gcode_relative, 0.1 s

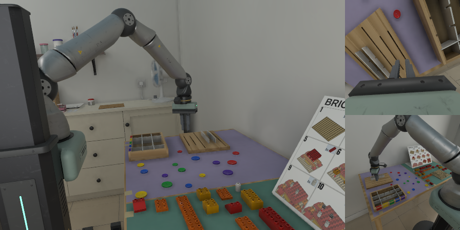R 323 -525 75, 0 0 -100, 51 86 0, 15. Base. Camera -727 -252 369, 96 -19 -21, -21 -98 -6

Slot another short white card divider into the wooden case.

G91 G1 X-3.2 Y-10.3 Z0.3 A0.1 B-0.2 C4.0 S14.8
